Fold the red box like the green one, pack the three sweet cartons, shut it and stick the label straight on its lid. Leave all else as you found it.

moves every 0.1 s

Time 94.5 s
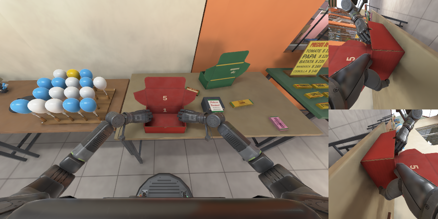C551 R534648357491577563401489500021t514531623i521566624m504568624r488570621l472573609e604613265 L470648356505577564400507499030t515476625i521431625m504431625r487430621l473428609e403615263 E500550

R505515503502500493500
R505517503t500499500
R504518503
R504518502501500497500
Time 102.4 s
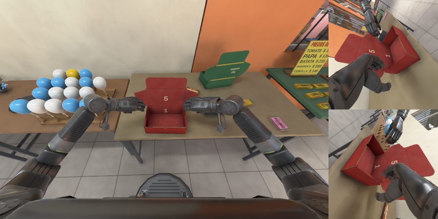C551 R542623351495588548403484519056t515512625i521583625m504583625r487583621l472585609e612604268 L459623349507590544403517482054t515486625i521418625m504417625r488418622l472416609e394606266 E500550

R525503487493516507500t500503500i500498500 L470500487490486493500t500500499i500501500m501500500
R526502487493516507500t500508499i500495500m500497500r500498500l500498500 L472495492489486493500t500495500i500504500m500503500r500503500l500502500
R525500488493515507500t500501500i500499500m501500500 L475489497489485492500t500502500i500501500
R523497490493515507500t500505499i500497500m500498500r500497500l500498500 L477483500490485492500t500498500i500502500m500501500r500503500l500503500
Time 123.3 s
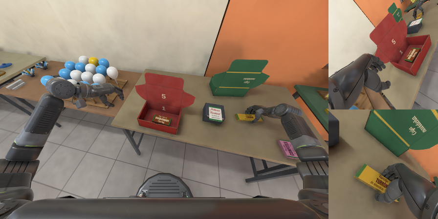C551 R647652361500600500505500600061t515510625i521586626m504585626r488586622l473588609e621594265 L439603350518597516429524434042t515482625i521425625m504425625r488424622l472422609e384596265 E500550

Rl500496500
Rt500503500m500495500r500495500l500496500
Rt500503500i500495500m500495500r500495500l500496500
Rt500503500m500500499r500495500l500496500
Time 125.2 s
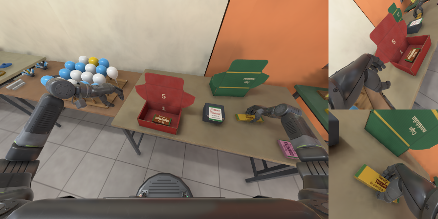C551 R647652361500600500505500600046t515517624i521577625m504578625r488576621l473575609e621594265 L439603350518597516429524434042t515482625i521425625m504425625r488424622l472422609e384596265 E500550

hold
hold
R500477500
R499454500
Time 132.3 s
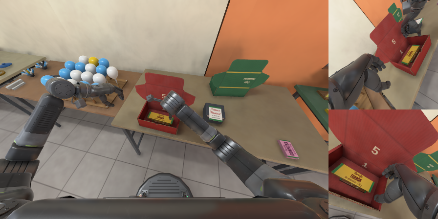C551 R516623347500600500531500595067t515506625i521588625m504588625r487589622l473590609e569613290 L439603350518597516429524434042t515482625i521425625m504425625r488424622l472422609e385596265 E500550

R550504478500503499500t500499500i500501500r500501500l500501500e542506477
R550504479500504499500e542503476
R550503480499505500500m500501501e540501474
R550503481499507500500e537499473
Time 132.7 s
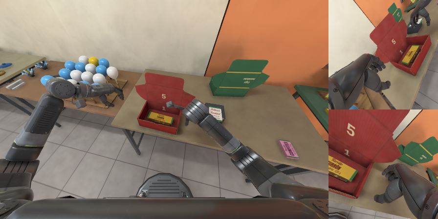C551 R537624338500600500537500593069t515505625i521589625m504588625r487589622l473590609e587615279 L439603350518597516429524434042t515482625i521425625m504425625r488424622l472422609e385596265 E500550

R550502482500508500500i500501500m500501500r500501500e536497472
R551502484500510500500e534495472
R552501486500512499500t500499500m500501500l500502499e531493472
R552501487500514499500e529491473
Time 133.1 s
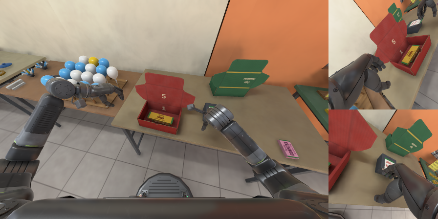C551 R559624331500600500550500587070t515505625i521590625m504589625r487590622l473590609e602613267 L439603350518597516429524434042t515482625i521425625m504425625r488424622l472422609e385596265 E500550

R551500488500515500500i500501500m500501500r500501500
R552500489499515500500
R553500489499515500500t500499500l499504499
R552500489500516499500
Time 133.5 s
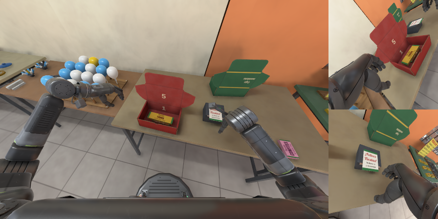C551 R582624327499600500568501573071t515504625i521590625m504590625r487591622l473589609e613608254 L439603350518597516429524434042t515482625i521425625m504425625r488424622l472422609e384596265 E500550

R552500489500516499500t500499500i500501500m500501500r500501500l499504499
R552500489500515499500e517485475
R552500489500515500500t500499500e515485476
R552500489500516500500e511488479
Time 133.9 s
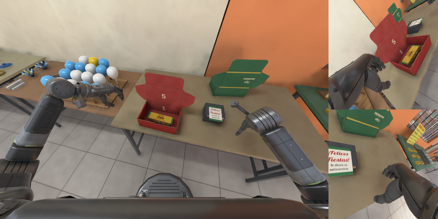C551 R605623322500600500583500556073t515503625i521591625m504591625r487592622l473593608e620603243 L439603351518597516429524434042t515482625i521425625m504425625r488424622l472422609e384596265 E500550

R551500490500516499500t500499500m500501500r500501500l500501500
R551500489500515499500
R553500489500515499500t500499500i500501500
R553500489500516499500
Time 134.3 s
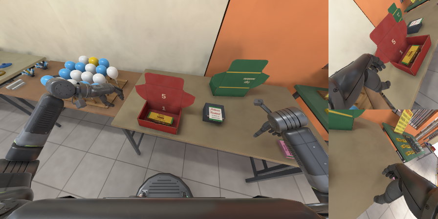C551 R627623318500600500594500535074t515502625i521591625m504592625r487592622l473593608e623600236 L439603351518597516429524434042t515482625i521425625m504425625r488424622l472422609e384596265 E500550

R552500489500516500500m500501500r500501500l500502499e504494494
R551500489500516500500e505493496
R551500489500516499500t500499500i500501500e505493499
R552500489499515499500
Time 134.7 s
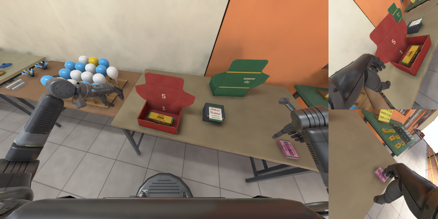C551 R650622313499600501599501511076t515502625i521592625m504593625r487593622l473592608e625597234 L439603350518597516429524434042t515482625i521425625m504425625r488424622l472422609e384596265 E500550

R551501489499515499500m500501500l499503499
R550504490500515499500
R546511491500514499500
R530528494500509499500e499501504
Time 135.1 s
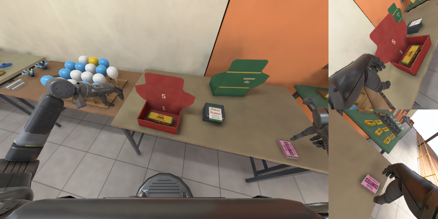C551 R672624308499600500599501490077t515501625i521593625m504593625r487593622l472594607e626595237 L439603350518597516429524434042t515482625i521425625m504425625r488424622l472422609e384596265 E500550

R513541498500504499500e494508500
R503532499
hold
hold
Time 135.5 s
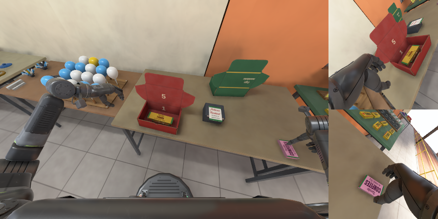C551 R675636308500600500599500486077t515501625i521593625m504593625r487593622l472595607e625597237 L439603351518597516429524434042t515482625i521425625m504425625r488424622l472422609e384596265 E500550

hold
hold
hold
R498501501
hold
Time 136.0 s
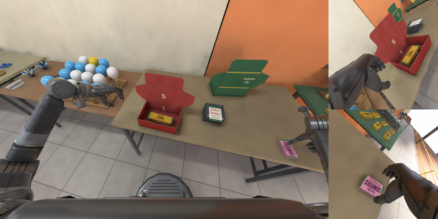C551 R675636308500600500599500486077t515501625i521593625m504593625r487593622l472595607e624598237 L439603351518597516429524434042t515482625i521425625m504425625r488424622l472422609e384596265 E500550

hold
hold
R500521502500502500500t500499500r500499500l500499500
R500539504t500504500i499497500m500498500r500497500l500497501
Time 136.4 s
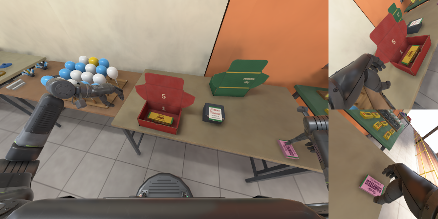C551 R675639308500600500599500485078t515501625i521593625m504593625r487593622l472594607e624599238 L439603351518597516429524434042t515482625i521425625m504425625r488424622l472422609e384596265 E500550

R499541503t500500499i500498500r500498500l500499500
R499531501500501500500t500503500i500497500m500496500r500498500l500499501
R499517500t500501500m500499500
Rt500507500i500496500m500498500
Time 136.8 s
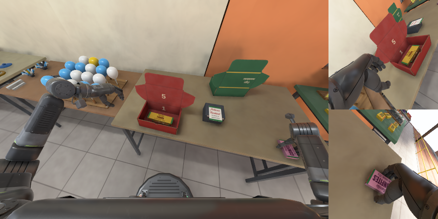C551 R675652309500600500599500483072t515503625i521590625m504590625r487590622l472592608e620603239 L439603351518597516429524434042t515482625i521425625m504425625r488424622l472422609e384596265 E500550

R500501500t500501500i500499500
Rt500505500i500497500m500497500r500494500l500494501
Rt500503500i500496500m500495500r500495500l500493501
Ri500495500m500495500r500495500l500494500
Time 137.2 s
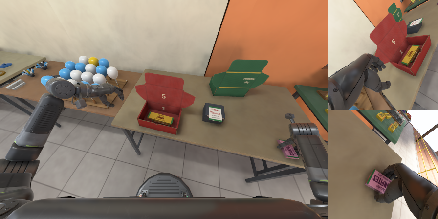C551 R675652309500600500599500483064t515508625i521586625m504587625r487586622l472587609e620603239 L439603351518597516429524434042t515482625i521425625m504425625r488424622l472422609e384596265 E500550

Rt500503500i500495500m500495500r500495500l500495500
Rt500504500i500495500m500495500r500495500l500495500
Ri500495500m500495500r500495500l500494500
Rt500504500i500495500m500495500r500495500l500495500
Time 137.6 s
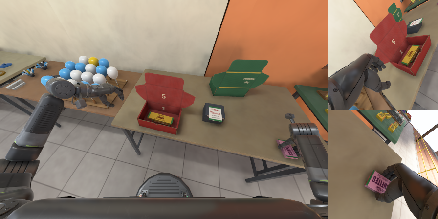C551 R675652309500600500599500483055t515511625i521580625m504581625r487581622l472580609e620603239 L439603351518597516429524434042t515482625i521425625m504425625r488424622l472422609e384596265 E500550

Rt500499500i500501500m500495500r500495500l500495500
Rt500501500i500499500m500500499r501500500l500498500
Rt500507500i500497500r500499500
Rt500511499i500495500m500500499l500501500
Rm500498500r500499500
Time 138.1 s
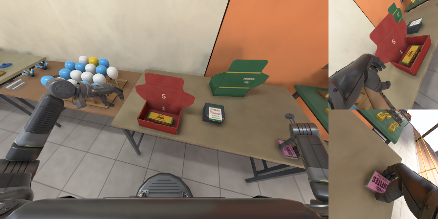C551 R675652309500600500599500484052t516512625i521579626m504580625r487579622l472576609e620603239 L439603351518597516429524434042t515482625i521425625m504425625r488424622l472422609e384596265 E500550

Ri500494499m500497500l500499500
Rt499508499m500496500
Rm500497500
R500497500t499509499
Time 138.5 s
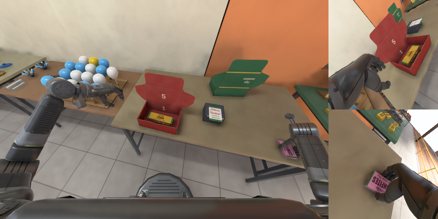C551 R675652309500600500599500483052t515512624i521578625m504579625r487579622l472575609e620603239 L439603351518597516429524434042t515482625i521425625m504425625r488424622l472422609e384596265 E500550

R500478500
R500457500e512485496
R498447501501499500500e514482496
R492449502501497500500e511484497
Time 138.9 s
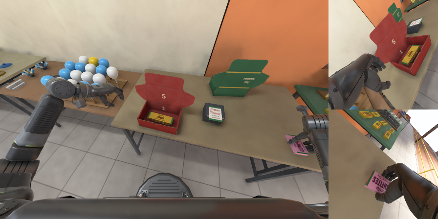C551 R674634309500600501599500485052t515512624i521578625m504579625r487579622l472575609e624598238 L439603351518597516429524434042t515482625i521425625m504425625r488424622l472422609e384596265 E500550

R477462504501493499500e505493494
R462475508502488498500e499501490
R451489509502485498500e495507488
R447497510503484499500t501509500i500496500e493508489
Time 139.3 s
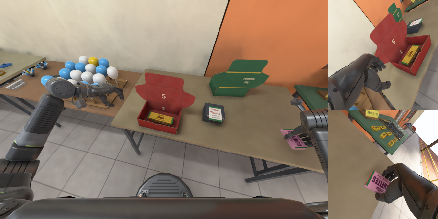C551 R657624312503600504600497503052t515512624i521578625m504579625r487579622l472575609e625597234 L439603351518597516429524434042t515482625i521425625m504425625r488424622l472422609e384596265 E500550

R446502511503483499500
R447502511503483498500
R446502511503483498500
R447501511503483499500e496505497
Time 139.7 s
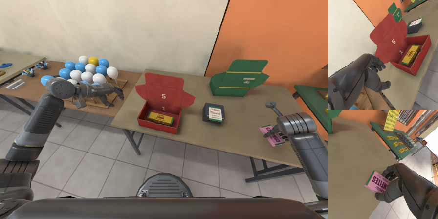C551 R634624317504599509596493527052t516512625i521579626m504579625r487579622l472575609e621601231 L439603351518597516429524434042t515482625i521425625m504425625r488424622l472422609e384596265 E500550

R447501511503483499500e498503500
R448501510503483499500e497504503
R448501511503483498500e496505506
R447501511503483498500e496506510
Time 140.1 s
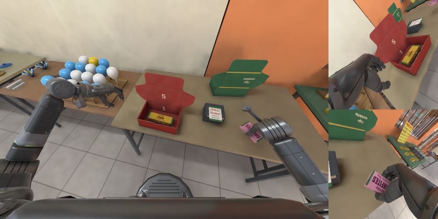C551 R612624322504599515586489550052t516512625i521579626m504579625r487579622l472575609e620603232 L439603351518597516429524434042t515482625i521425625m504425625r488424622l472422609e384597265 E500550

R447501511503483499500e495507513
R448502510503484499500e493509515
R448501511503484499500e491511517
R448501511503484499500e488513520
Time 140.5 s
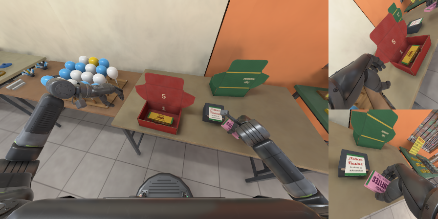C551 R589624326502598520571484569052t516512625i521579626m504579625r487579622l472575609e617607239 L439603351518597516429524434042t515482625i521425625m504425625r488424622l472422609e384596265 E500550

R448501512502485499500
R449501513501486499500
R449501514500488499500
R448501516499489499500
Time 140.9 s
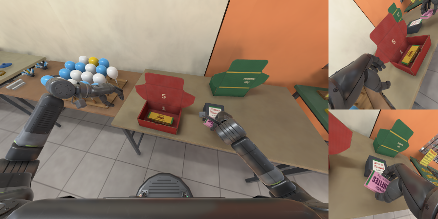C551 R566624332501598521556482581052t516512625i521579626m504579625r487579622l472575609e607614251 L439603351518597516429524434042t515482625i521425625m504425625r488424622l472422609e384596265 E500550

R449501517497491500500
R449502518496492500500e464510539
R450502518496493500500e463506538
R450501518496494500500e460504536
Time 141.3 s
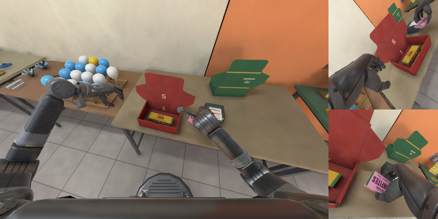C551 R544625339499599516546486588052t516512625i521579626m504579625r487579622l472575609e591619267 L439603350518597516429524434042t515482625i521425625m504425625r488424622l472422609e385596265 E500550

R450501518496494500500e459501534
R450501519495494499500e459497532
R450501519495494499500
R450501519496494500500
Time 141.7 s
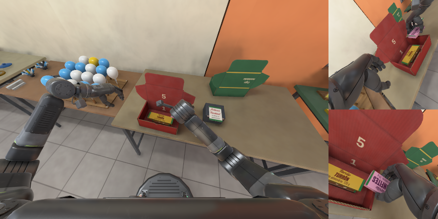C551 R522625347500600508537492593052t516512625i521579626m504579625r487579622l472575609e573618281 L439603351518597516429524434042t515482625i521425625m504425625r488424622l472422609e385596265 E500550

R451501518496494500500
R450501518496494500500
R450501519496494500500
R453501517496494500500e467480522
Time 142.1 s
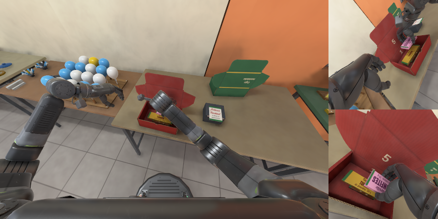C551 R500625354500600501529499596052t516512625i521579626m504579625r487579622l472575609e554614290 L439603350518597516429524434042t515482625i521425625m504425625r488424622l472422609e385596265 E500550

R472500510e483485516
R492500504e496494507
R501501500500500501500
hold
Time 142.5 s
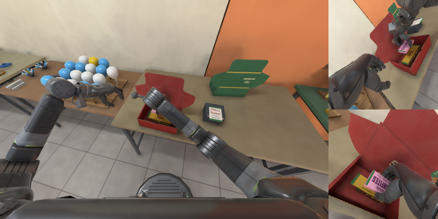C551 R495625356500600500527500596052t516512625i521579626m504579625r487579622l472575609e550609294 L439603350518597516429524434042t515482625i521425625m504425625r488424622l472422609e385596265 E500550

R501503499
R501517500e508500500
R501532501e511502498
R501536501e508506494
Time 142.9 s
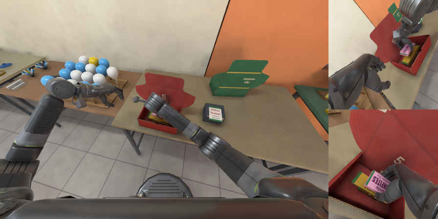C551 R495634356500600500527500596052t516512625i521579626m504579625r487579622l472575609e553610294 L439603351518597516429524434042t515482625i521425625m504425625r488424622l472422609e385596265 E500550

R501532500e504508492
R501523499t499509499i500495499
R501514499t499507499i500496499
R501507499t500502500i500499500m500499500r500499500
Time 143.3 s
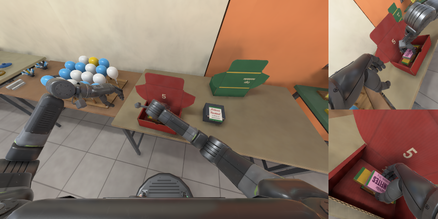C551 R495643356500600500527500596052t515512625i521579625m504579625r487579622l472575609e554613291 L439603350518597516429524434042t515482625i521425625m504425625r488424622l472422609e385596265 E500550

R500502500t501500500i500501500m500501500r500501500l500501500
Rt500499500i500502500m500502500r500502500l500502500
Rt500498500i500502500m500502500r500503500l500503500
Rt500498500i500503500m500503500r500503500l500503500
Rt500495500i500506500m500506500r500507500l500507500
Rt500493500i500509500m500509500r500509500l501512500
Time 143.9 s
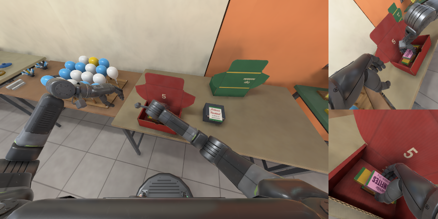C551 R495643356500600500527500596060t516508625i521583625m504583625r487584622l472580609e554613291 L439603351518597516429524434042t515482625i521425625m504425625r488424622l472422609e385596265 E500550

hold
hold
Rt499499500l500503499
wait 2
Rt500501500
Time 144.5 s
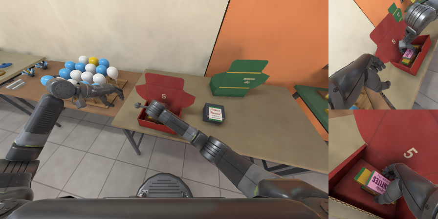C551 R495643356500600500527500596072t515503625i521590625m504590625r487591622l473592608e554613291 L439603350518597516429524434042t515482625i521425625m504425625r488424622l472422609e385596265 E500550

hold
R502501499
hold
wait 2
R501478500
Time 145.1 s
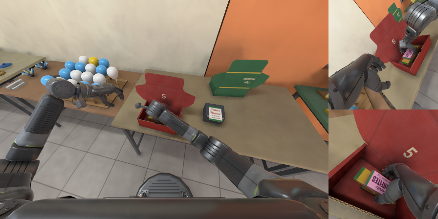C551 R495643356500600500527500596072t515503625i521590625m504590625r487591622l473592608e554613291 L439603350518597516429524434042t515482625i521425625m504425625r488424622l472422609e385596265 E500550

R504456499t500502500i500498500m500498500r500498500l500499501
R515453494502502504500t500503500m500499500
R529464488504504508500t500501500m500498500r500499500e526503498 L503498501t500499500r500501500l500501500
R542477483505505511500m500499500r500497500l500497501e540511486 L515488507501497499500i500501500m500501500
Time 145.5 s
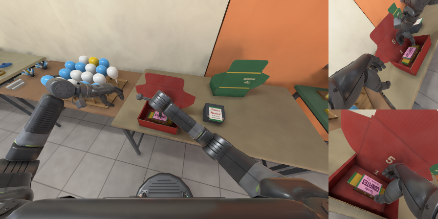C551 R501625354494600503530498595069t515505625i521589625m504589625r487589622l473591608e559611293 L439603351518597516429524434042t515482625i521425625m504425625r488424622l472422609e385596265 E500550

R550486480507506513500t500505500i500497500m500498500r500494500l500494501e548516473 L527477513503493498500t500498500i500502500m500502500r500502500l500502500
R554492479507506514500t500501500i500498500m500498500r500499500l500496501 L533471516504492498500t500495499m500501500
R553493479507506514500t500504500i500495500m500495500r500495500l500496500 L533470517503492497500t500498500i500502500m500502500r500502500
R552494479507507513500t500504500i500495500m500495500r500495500l500497500 L533471518503492497500t500496500i500502500m500501500l500501500
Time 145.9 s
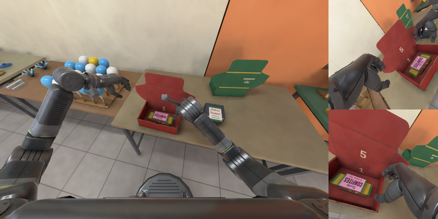C551 R522619346475596515539496592063t515508625i521586625m504586625r487585622l473585610e580618279 L451592358519596522438529428036t515478624i521427625m504426625r488426622l472424609e391596277 E500550

R551494479507507513500t500506500i500495500m500495500r500495500l500497500 L533471517504492497500t499500500m500502500r500502500l500502500
R548493484508506514500t500504500i500495500m500495500r500495500l500497500e545499451 L533472516504492498500t500497500i500502500
R544493491508506515500t500504500i500495500m500495500r500495500l500497500 L535474517503492498500t500501500m500502500
R536494502508507515500t500504500i500495500m500495500r500495500l500497500 L537480517503492498500m500501500
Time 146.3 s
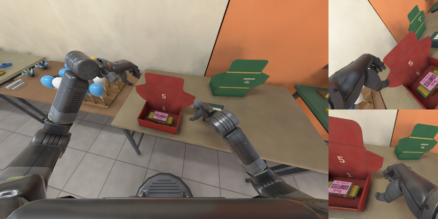C551 R542615340457586529548495587051t515513625i521579625m504579625r488578622l473581610e599618258 L466579366519594529448535422033t515476624i521429625m504428625r488428622l472426609e402593291 E500550

R526495514508507515500t500504500i500495500m500495500r500495500l500497500 L538485516503492498500t500501500r500501500l500501500
R518496525508507515500t500504500i500495500m500495500l500497500 L538490515503493498500
R512496532508508516500t500504500i500495500m500495500r500495500l500497500 L540494514503493498500l500501500
R509497535509508516500t500505500i500496500m500495500l500497500 L541497514503493498500t500495500i500502500m500501500
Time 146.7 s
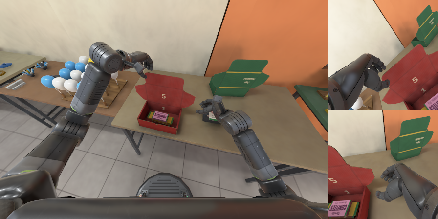C551 R550612350443570543558498581040t515518625i521573625m504573625r488573622l473577610e599620251 L483574373518592535458539418033t515477624i521429625m504429625r488429622l472427609e416591301 E500550

R507497534509507514500t500505500l500497500 L539498513503494499500t500499500i500501500
R504498521505504509500t500502500m500499500l500496500e491504505 L524500508502496499500t500496500i500502500m500501500
R501500507t500506499i500496500m500498500e498500503 Lt500502500i500499500
Rt500502500i500499500m500499500 L499501499
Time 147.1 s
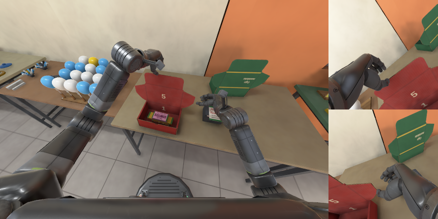C551 R552611360436557552563500577032t515523625i521570625m504570625r488570622l473573610e595622252 L493573377517591538464542417029t515474624i521431625m504430625r488429622l472427609e426591305 E500550

Rm501500500 Lt500502500i500499500
Ri500502500m500501500
hold
R499501500
R498501500
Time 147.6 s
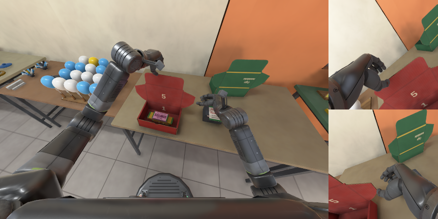C551 R552611360437558552564500577031t515524625i521570625m504570625r488570622l473572610e595622252 L493573377518591538464542417031t515476624i521430625m504430625r488429622l472427609e426591305 E500550

hold
hold
hold
R491500502t500503500i500499500m500499500r500498500l500498500 L499507499t500498500i500501500r500503500l500503500
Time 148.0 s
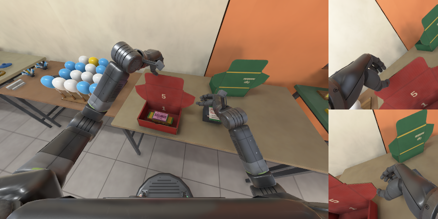C551 R551611360437558552564500577031t515524625i521570625m504570625r488570622l473572610e595622252 L493573377518591538464542417031t515476624i521430625m504430625r488429622l472427609e426591305 E500550

R483500504t500508498i500496499m500498499r500496500l500496500 L499514498500499500500t500493499i500503500m500502500r500505500l500505500
R479501505t500504500i500495500m500496500 L499518498t500496500i500505500m500504500
R479501505500499500500t500506499i500497500m500498500r500496500l500495500 L499517498500499500500t500495499i500503500m500502500r500504500l501504500
R480500506t500499501i500500501l500498500 L499517498t500500501i500502500m500502500
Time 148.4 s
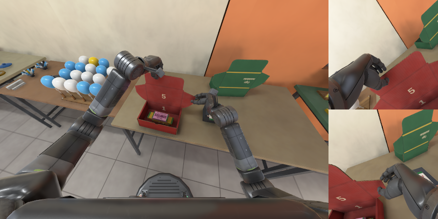C551 R542611363436557551563500578021t516531624i521566625m504567625r488565622l472567610e589624256 L493580376517591539465542416022t515471624i521434625m504433625r488435622l472433609e425595302 E500550

R481501505t500499500i500499500l500498500 L500516498t500499500i500501500r500502500l500502500
R488501503t500507498i500495498m500497499 L499510499t501492498i500506499m500503499
Rt500501500i500497500m500498500 Lt500499500i500502500m500502500
Rt500501500i500499500m500500501 L500501500t500497500i500502500m500501500
